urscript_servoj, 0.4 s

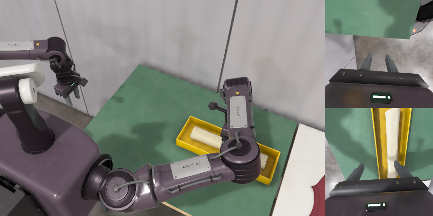R joints 111 53 -119 81 -80 14 26, 534 -375 177, 0 0 -100, 100 1 0, 90. L joints 117 63 -122 118 -78 7 52, 416 285 162, 0 0 -100, -100 0 0, 40. Torso joints 741. Base. Camera -167 -465 1162, 56 30 -77, 48 -88 0
servoj([1.9439, 0.9221, -2.0847, 1.4145, -1.3923, 0.2518, 0.4474]) # right
rq_move(46) # right
servoj([2.0462, 1.0979, -2.1214, 2.0545, -1.3578, 0.1254, 0.9103]) # left
rq_move(163) # left
set_torso([0.741])
set_base([0.000, 0.000, 0.0000])

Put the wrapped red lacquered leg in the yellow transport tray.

halt
